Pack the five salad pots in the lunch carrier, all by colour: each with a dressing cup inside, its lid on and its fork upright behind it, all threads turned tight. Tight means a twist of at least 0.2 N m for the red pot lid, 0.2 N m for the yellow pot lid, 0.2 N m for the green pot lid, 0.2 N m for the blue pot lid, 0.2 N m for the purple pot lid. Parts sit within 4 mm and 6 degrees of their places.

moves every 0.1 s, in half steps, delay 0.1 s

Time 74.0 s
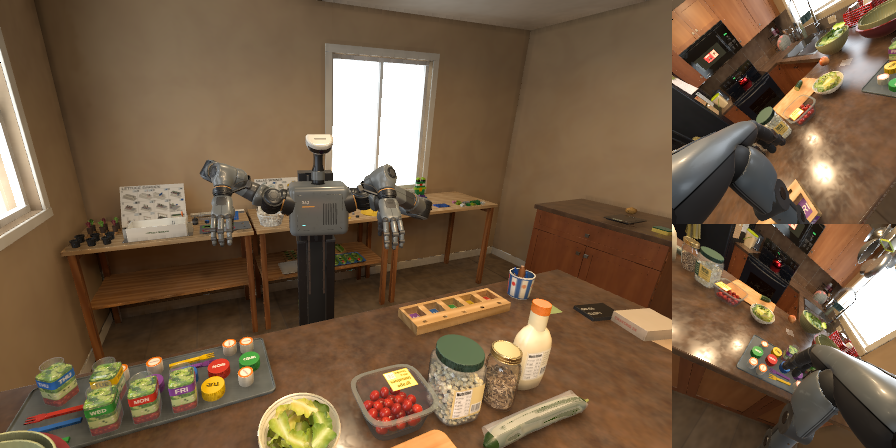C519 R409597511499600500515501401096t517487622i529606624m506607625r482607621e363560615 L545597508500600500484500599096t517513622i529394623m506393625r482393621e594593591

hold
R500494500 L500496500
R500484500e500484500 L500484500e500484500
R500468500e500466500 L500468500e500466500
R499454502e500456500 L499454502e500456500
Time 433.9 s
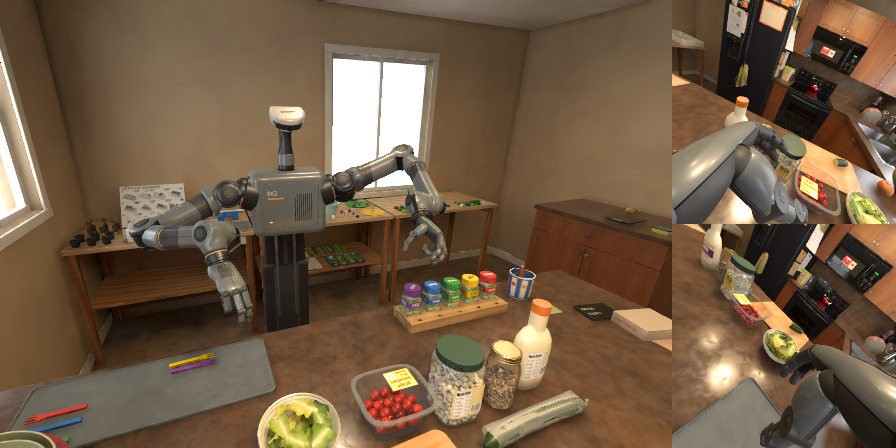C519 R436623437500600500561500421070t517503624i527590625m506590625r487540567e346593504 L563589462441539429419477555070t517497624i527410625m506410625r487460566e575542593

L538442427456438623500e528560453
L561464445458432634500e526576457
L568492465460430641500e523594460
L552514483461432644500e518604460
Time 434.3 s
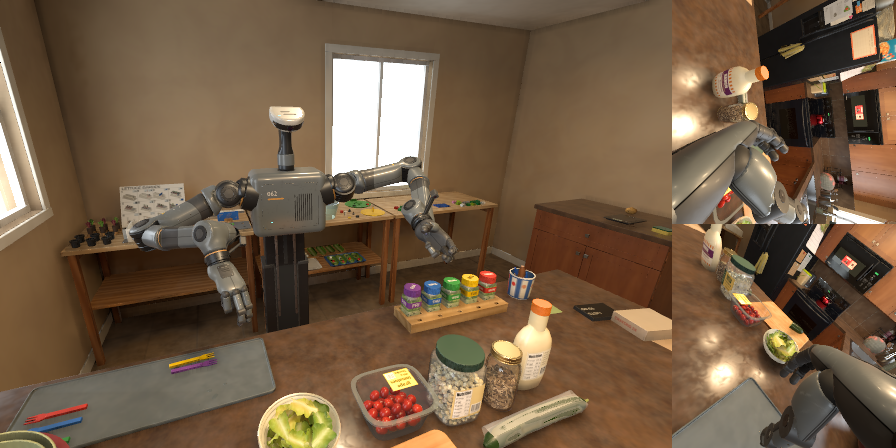C519 R436623437500600500561500421070t517503624i527590625m506590625r487540567e346594504 L571577448470476408438432538070t517497624i527410625m506410625r487460566e579552585

L528534501464436641500e507612462
L514548519469438639500e497614466
L517562537473434640500e488608476
L532564550474430638500e484592487
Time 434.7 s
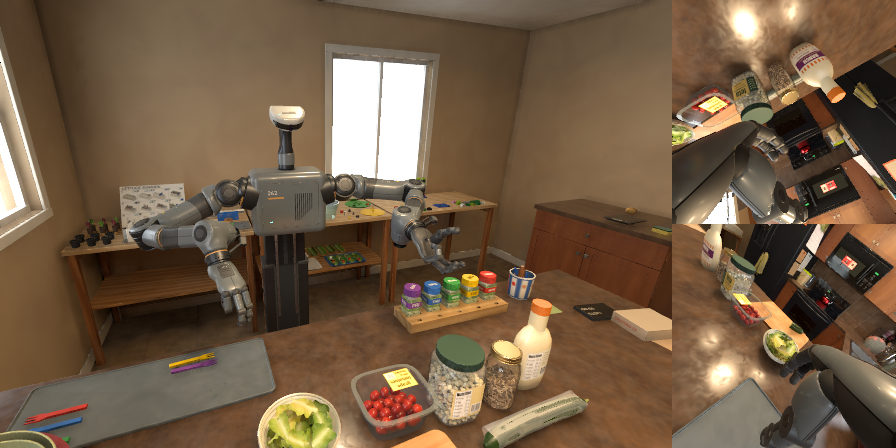C519 R436623437500600500561500421070t517503624i527590625m506590625r487540567e346593504 L581582448552462423505412547070t517497624i527410625m506411625r487460566e581575578

L541552553473432625500e486560498
L542540552474434612500e490538504
L536528549474436602500e493526508
L527522545475438593500e494520510
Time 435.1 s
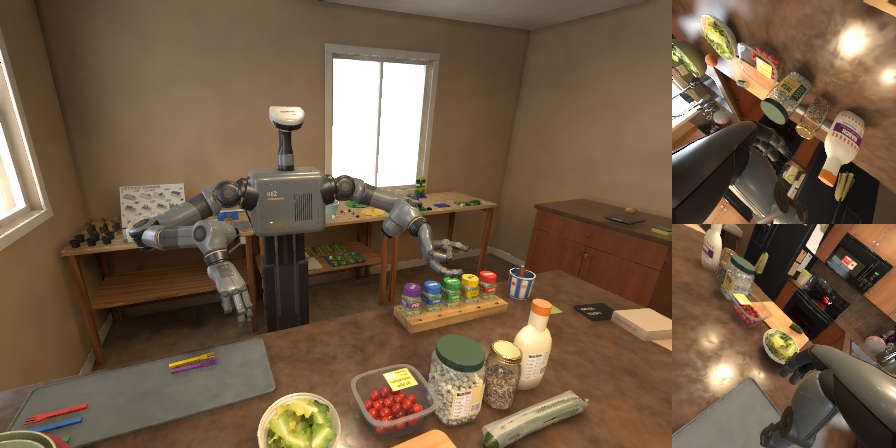C519 R436623437500600500561500421070t517503624i527590625m506590625r487540567e346594504 L590595460591522465542451577070t517497624i527410625m506411625r487460566e578589577

L517518544477440588500e494518510
L509514541479442582500e494516510
L504510538482444575500e494514510
L501508535485448567500e494512510
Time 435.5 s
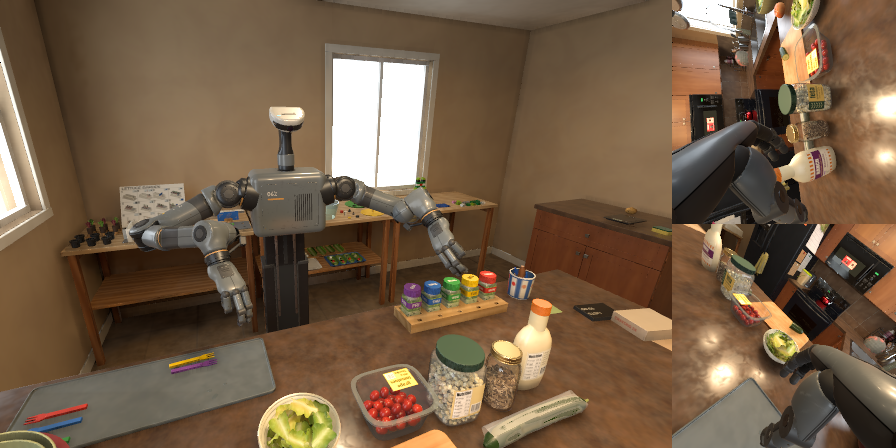C519 R436623437500600500561500421070t517503624i527590625m506590625r487540567e346594504 L594601471568573493521491597070t517497624i527410625m506411625r487460566e577593580

L498504532488454562500e495510511
L495500528491460555500e496510509
L496498524494464547500e497508507
R498498499 L496496520495470539500e497506507
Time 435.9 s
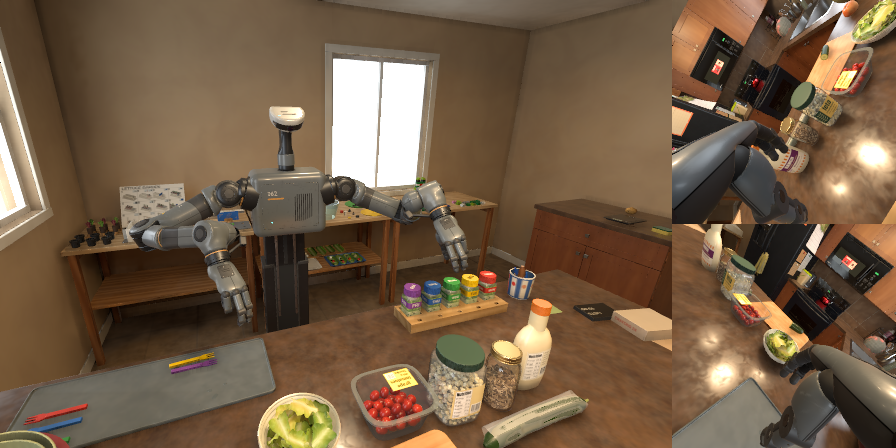C519 R436623437500600500561500421070t517503624i527590625m506590625r487540567e346594504 L592603478528596501487503599070t517497624i527410625m506411625r487460566e576596582

L496496516496476531500e497506507
L497496514496482524500e497504503
L498496510500488517500e498502504
L500498504501492509500
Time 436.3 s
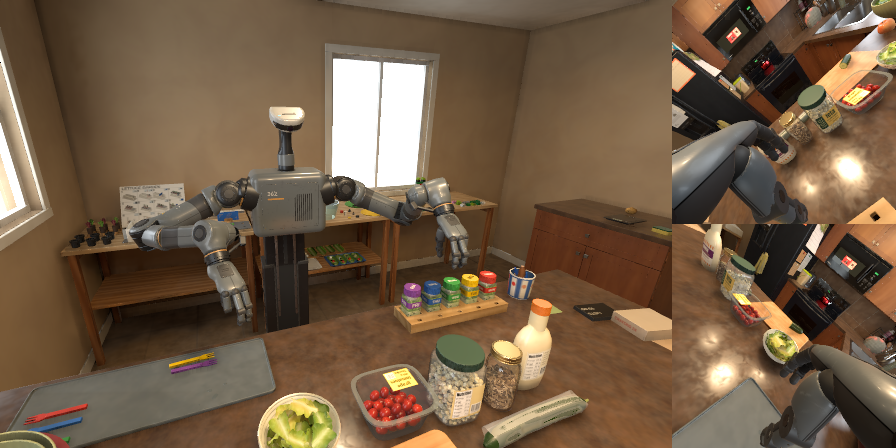C519 R436623437500600500561500421070t517503624i527590625m506590625r487540567e346594504 L590603481504600500468501595070t517497624i527410625m506411625r487460566e575597584

hold
hold
L484524519500482500500t500501500i500499500m500499500
L466552540500460500500
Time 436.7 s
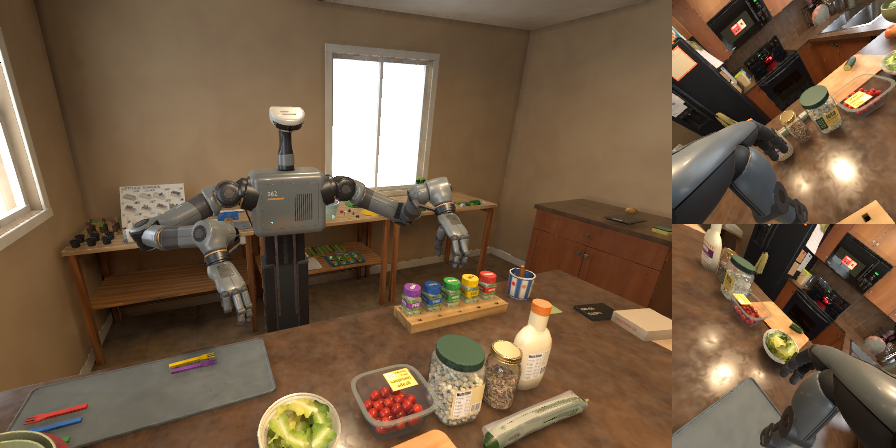C519 R436623437500600500561500421070t517503624i527590625m506590625r487540567e346594504 L590603482500600500463500593070t517497624i527410625m506410625r487460566e574599585

R501500503 L455572557500436500500
L448578563501418498500
L444584563501410498500
L445586560500412500500
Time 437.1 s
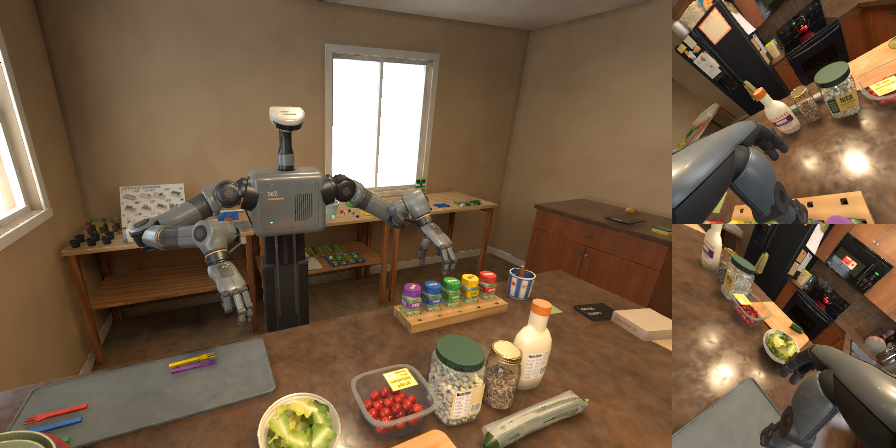C519 R436623437500600500561500421070t517503624i527590625m506590625r487540567e347594504 L581616493500600500428500570071t517497624i528410625m506410625r487460566e569605593

R498500499 L457586547502430501500
L471582534502450501500
R500500500 L486570518502472501500
L495554507
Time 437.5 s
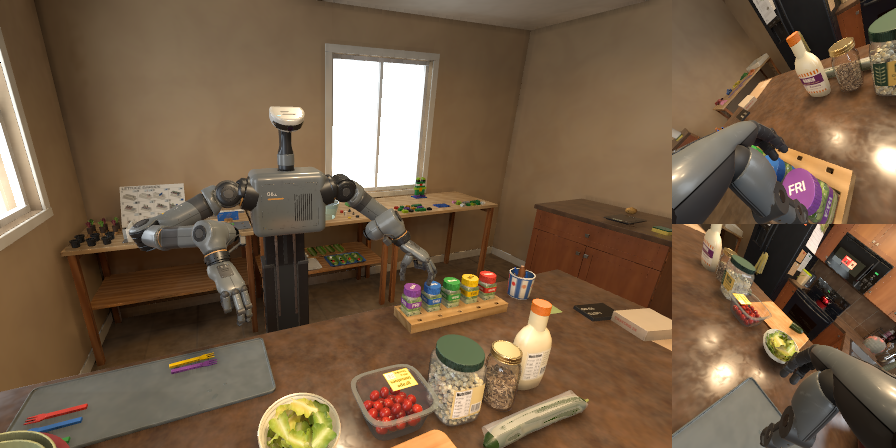C519 R436623437500600500561500421070t517503624i527590625m506590625r487540567e346594504 L572634503500600499403500524071t517497624i528410625m506410625r487460566e563612595

L500530500
L500510500
Lm500499500
hold
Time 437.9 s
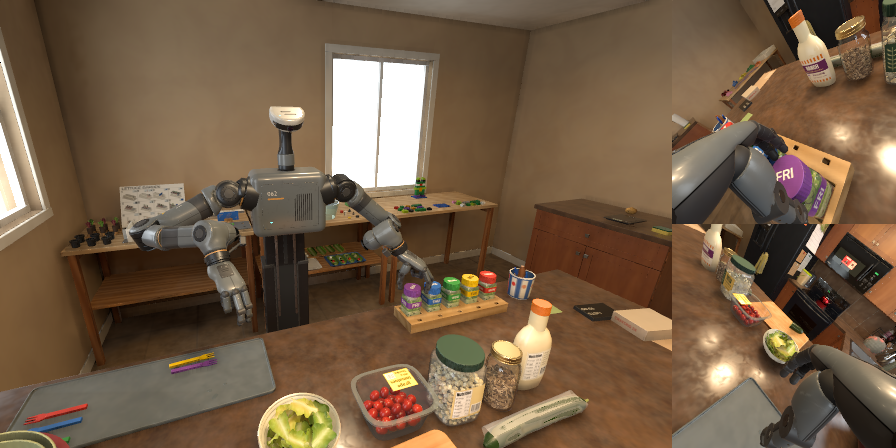C519 R436623437500600500561500421070t517503624i527590625m506590625r487540567e346594504 L571641504500600500402500520071t517497624i528410625m506410625r487460566e562614596

Lt500498500i500503500m500503500
L499500497t500496500i499505500m500505500
R502500501 L497500497502498501500i499505500
L497500497t500496500i499505500m500505500
L499498497500500500500t500496500i500505500m500505500
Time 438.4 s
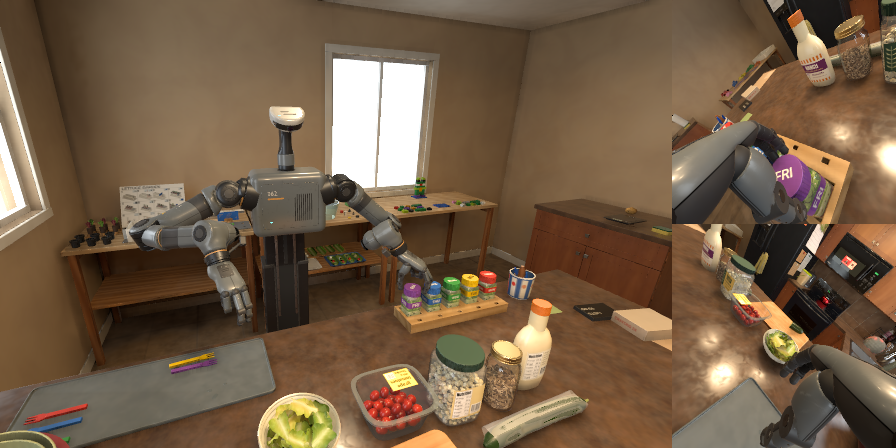C519 R436623437500600500561500421070t517503624i527590625m506590625r487540567e346594504 L571641503500600501402500520063t517494624i527414625m506414625r487460566e562614595

Li500505500m500505500
L498500499t500496500i500505500m500505500
Lt500496500i500505500m500505500
L500500500i500505500m500501500
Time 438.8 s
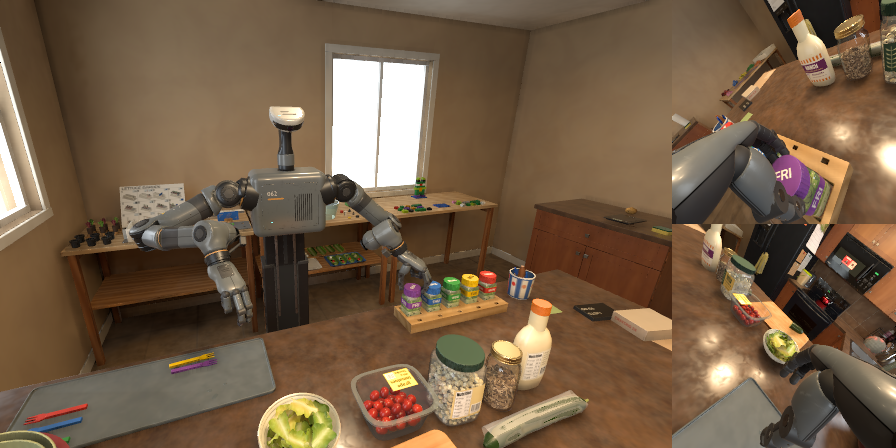C519 R436623437500600500561500421070t517503624i527590625m506590625r487540567e346594504 L570641503500600500402500520054t517490624i527420625m506420625r487460566e562614595

R498500499 L500500500i500501500m500502499
Lt500489499i500504499m500506498r500500498
Lt501481498i499508499m500510498r500500497
Lt501479497i499510499m500510498
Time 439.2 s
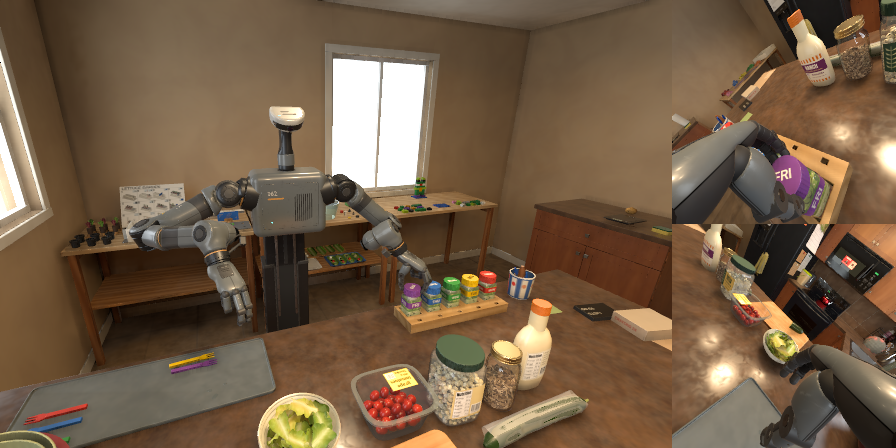C519 R436623437500600500561500421070t517503624i527590625m506590625r487540567e346594504 L570641503500600500402500520051t517489624i526421624m506421624r487460565e562614595

Lt501478497i499512499m500512498r500500497
L500500500500504500500r500500497
L500500500500526500500e510476528
L499500502500550500500t502478497m500512497r500500497
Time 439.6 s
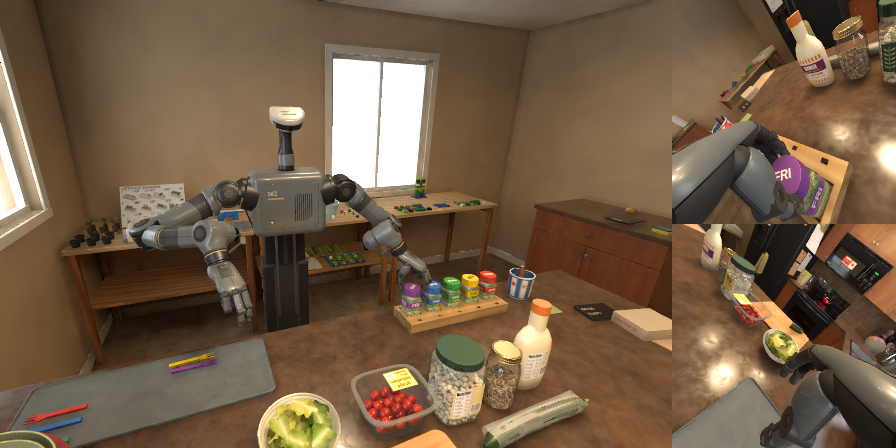C519 R436623437500600500561500421070t517503624i527590625m506590625r487540567e346594504 L570641503500600500403500523049t517488624i526422625m506421625r487460562e562614595

L499500502500576500500
L499500502500594500500
R502498501 L500500504500602500500r500499498
L500500504500604500500e505426562
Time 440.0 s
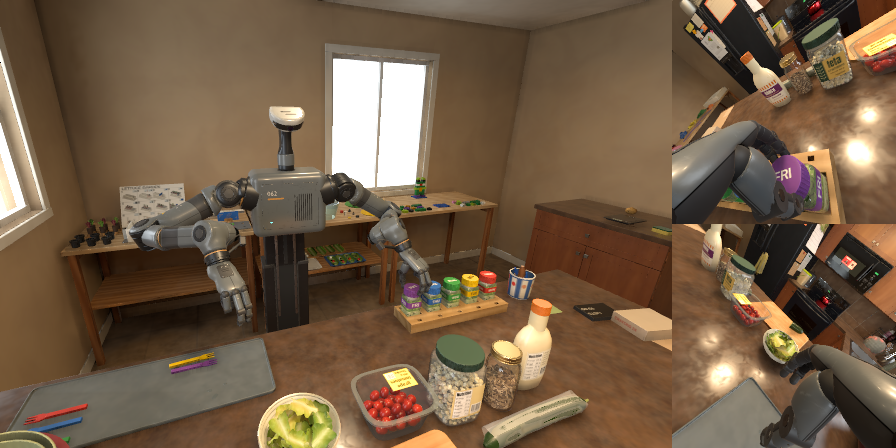C519 R436623437500600500561500421070t517503624i527590625m506590625r487540567e346594504 L570641503500600501432499573049t517488624i526422625m506422625r487460559e563604609

L500502504499604502500
L503502503499604502500r500499499
L503502503500600500500
L503502503500596500500e532448470
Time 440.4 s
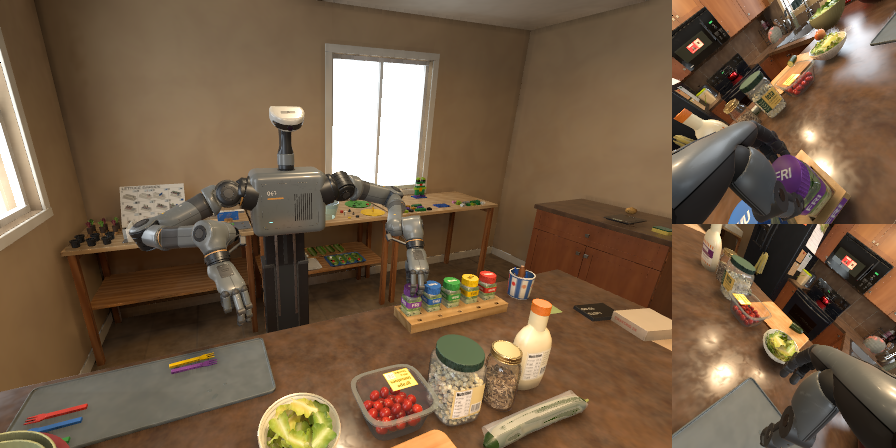C519 R436623437500600500561500421070t517503624i527590625m506590625r487540567e346593504 L570641503500600501502499600049t518488624i526422625m506422625r487458557e566587617

L503502503499598502500
L501502503501602503500
L501502503502606501500
L502502501500606500500
